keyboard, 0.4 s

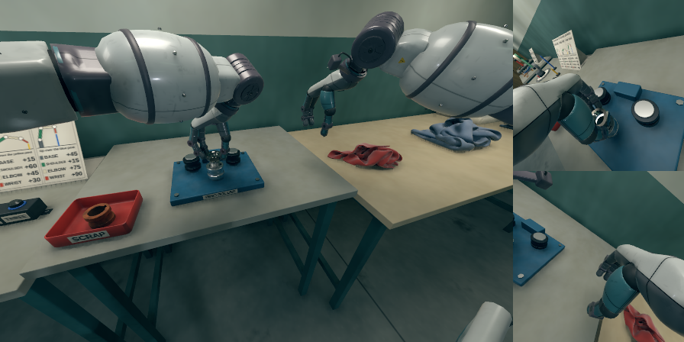R 193 207 577, -1 100 0, -35 -1 94, 68, tips 21 14 153, 30 101 154, 5 102 154. L -140 281 525, 0 100 0, 95 0 -31, 44, tips 22 -25 153, 30 -89 155, 6 -89 155. Camera 398, 0 56 83, 100 0 0

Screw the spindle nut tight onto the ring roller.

L> a2 f10 s4 e1 x15
